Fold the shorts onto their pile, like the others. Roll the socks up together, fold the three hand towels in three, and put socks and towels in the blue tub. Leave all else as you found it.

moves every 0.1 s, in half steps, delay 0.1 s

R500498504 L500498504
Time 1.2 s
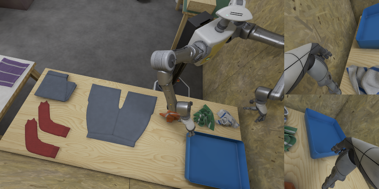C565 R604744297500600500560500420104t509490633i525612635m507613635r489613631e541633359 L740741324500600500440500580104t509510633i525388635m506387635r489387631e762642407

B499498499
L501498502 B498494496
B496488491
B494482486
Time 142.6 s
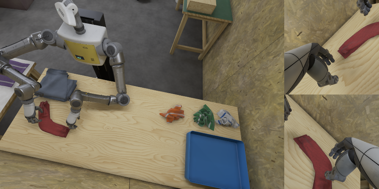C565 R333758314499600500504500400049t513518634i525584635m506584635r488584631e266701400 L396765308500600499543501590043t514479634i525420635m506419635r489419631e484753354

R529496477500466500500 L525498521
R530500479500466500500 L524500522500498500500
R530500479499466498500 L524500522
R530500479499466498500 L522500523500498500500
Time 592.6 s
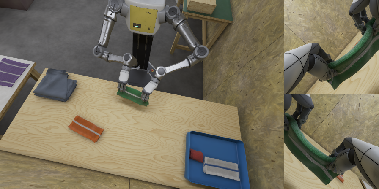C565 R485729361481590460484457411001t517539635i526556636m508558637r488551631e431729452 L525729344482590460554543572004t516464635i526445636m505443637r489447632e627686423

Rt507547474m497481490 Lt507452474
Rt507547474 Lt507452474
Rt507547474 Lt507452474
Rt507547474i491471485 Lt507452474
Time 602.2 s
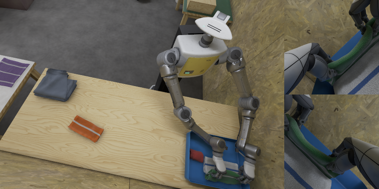C565 R659769219491584447506447415001t517540635i527556636m507558638r488551631e591720319 L701769212491585448535552578004t516464635i526446636m506443637r489447632e720716341

R502514546516500497500t507548473 L502516547514500498500t507451474
R502516547516500497500t507548473 L502514547517500499500t507451474
R504512540513498499500t507548473 L504512540514500498500t507451474
R501510530510498498500t507548473 L502510532512500497500t507451474
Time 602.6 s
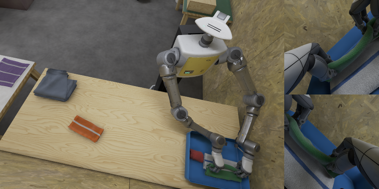C565 R660773229493590456505457410001t517539635i527556636m507558638r488551631e587724320 L702773221492590456536543583004t516464635i526446636m506443637r489447632e729713346

R500506518506500499500t507548473 L499508521t507451474
R497502508t507548473 Lt507451474
Rt507548473 Lt507450474
Rt507548473 L499496503t507450474
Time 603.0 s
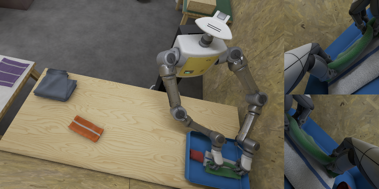C565 R660774232493591460505460409001t517539635i526556636m507558638r488551631e586726321 L702774225493591460536540584004t516464635i526446636m506443637r489447632e732710347

Rt507548473 Lt507450474
R496490502497500499500t507548473 L497490504498500501500t507451473
R496482502496500500500t507548473 L496482502496500502500t507451473i491527485
R496470500492500502500t507548473 L497470499492500502500t507451473m499520490
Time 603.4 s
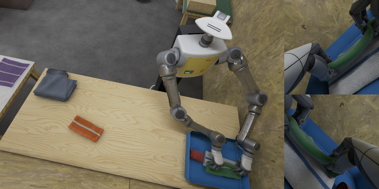C565 R660773232493591458505459409001t517539635i527556636m507558638r488551631e586726321 L703773225493591459536541584004t516464635i526446636m506443637r489447632e733710347

R496460497490500502500t507548473e497486488 L496458497490500502500t507451473
R496454497486500502500t507548473e498484486 L496456497486500504500t507451473
R496454495479502503500t507548473 L496454495480502505500t507450473
R495456494477504502500t507548473 L497458493477500507500t507451473
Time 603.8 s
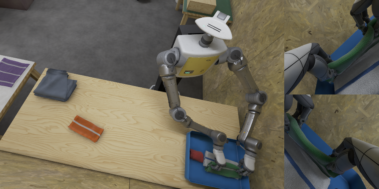C565 R660764230491585449505449414001t517540635i527556636m507558638r488551631e584724318 L702764223490586449535551579003t516464635i526446636m507443638r489447632e734714351

R495456494477504502500t507548473 L496458491477500507500t507451473
R494456492477504502500t507548473 L495458489477500507500t507451473
R494458492478504504500t507547473 L492458488478500506500t507451473
R495464494481504502500t507547473 L493464490482500504500t507451473
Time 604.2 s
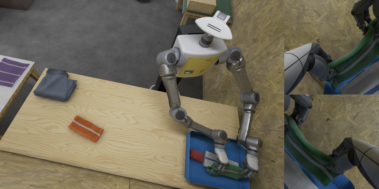C565 R659756228488577437503437422001t517540635i527556636m507558638r488551631e584723318 L702756220487577438532563571003t516463635i527445636m507442638r489447632e731721354

R496472495487502501500t507547473 L494472492486500502500t507451473
R495482498492502502500t507547473 L498482496t507451473
Rt507547473 Lt507451473m498521488
Rt507547473 L496494502498500501500t507451473
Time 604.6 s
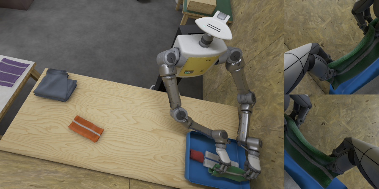C565 R658751227486571431503431428001t517540635i527556636m508559638r488551631e585721317 L701751218485572432531569566003t516463635i527445636m507442638r489447632e728725354

Rt507547473 Lt507451473
Rt507547473 Lt507451473
Rt507547473 Lt507451473
Rt507547473 L499498503t507451473
Rt507547473 Lt507451473
R497496504t507547473 Lt507451473
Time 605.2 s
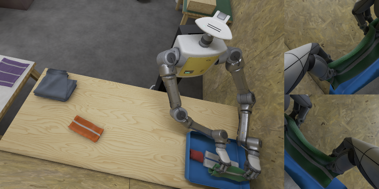C565 R658751227486571431503431428001t517540635i527556636m508559638r488551631e585721317 L701751218485571432531569565003t516463635i527445636m507442638r489447632e727726355

Rt507547473 Lt507451473
Rt507547473 Lt507451473
Rt507547473 Lt507451473
Rt507547473 Lt507451473
R497496504502500499500t507547473 L496494502t507451473
R499492507508500498500t507547473 L495490504507502497500t507451473
R499488512514500498500t507547473 L495486509514504493500t507451473
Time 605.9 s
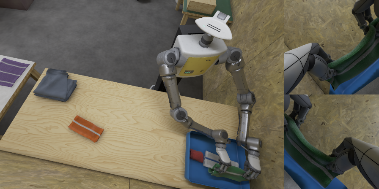C565 R658751227486572432502432427001t517540635i527556636m508558638r488551631e585721317 L701751218485572432531569566003t516463635i527445636m507442638r489447632e727726355

R500484518523502493500t507547473 L498482514523506492500t507451473
R499484522530502493500t507547473e500488491 L497484517529506491500t507451473
R500486524532502494500t507547473 L500486518532506489500t507451473
R502490523532502494500t507548473 L500490520534506488500t507451473
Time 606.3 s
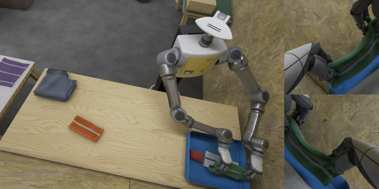C565 R659749231488584446499446416001t517540635i527556636m507558638r488551631e583720316 L700749221487583446537555575003t516464635i526446636m507442638r489447632e737709351

R502492523532502494500t507548473 L503492521535506490500t507451473
R502494523532500494500t507548473 L501496522533506491500t507451473
R503498525534500493500t507548473 L501500522532506489500t507451473
R501502526533500491500t507548473 L502504523534506488500t507451473m498520489
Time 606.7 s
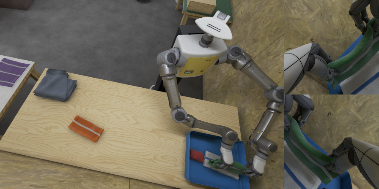C565 R660749236492595468497468405001t517539635i527555636m507558638r488551631e584719315 L701749225492594467544533584003t516464635i526446636m507443638r489447632e740680342

R501506526532500492500t507548473 L505508524534506488500t507451473e421396435
R501514526532500492500t507548473 L505514524534506488500t507450473e411426438
R504520527532500492500t507548473 L505520524534506488500t507450473e412458444
R506522526531500490500t507548473 L504520522532504489500t507450473e426488455
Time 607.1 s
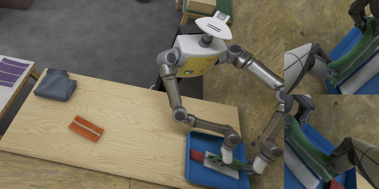C565 R661752243498600492495492400001t517539635i527555636m507558637r488551631e586718316 L703752230497599490548510587003t516464635i526446636m507443637r489447632e727659332

R503520521525500493500t507548473 L501520522526504490500t507450473e454518468
R501514515518500496500t507548473 L502516519521504492500t507450473e472526482
R498504510t507548473 L501510513t507450473e482526486
R498498505t507548473 Lt507450473e489520492
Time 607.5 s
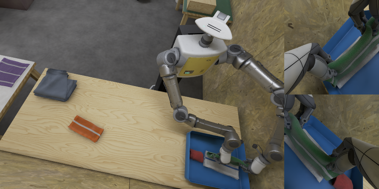C565 R663756247502600508495508400001t517539635i527555636m507558637r488551631e588719317 L704755234503600507551492586003t516464635i526446636m507443637r489447632e718658326

Rt507548473 L498500505t507450473
Rt507548473 Lt507450473
Rt507548473 Lt507450473
R496498502t507548473 Lt507450473
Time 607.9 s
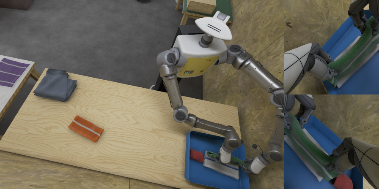C565 R663756247502600508495508400001t517539635i527555636m507558637r488551631e588719317 L704756235503600508551492586003t516464635i526446636m507443637r489447632e718658326

Rt507548473 L497496504t507450473
Rt507548473 Lt507450473
Rt507548473 Lt507450473
Rt507548473 Lt507450473
Rt507548473 Lt507450473
Rt507548473 Lt507450473
Rt507548473 Lt507450473
Rt507548473 Lt507450473e504524498
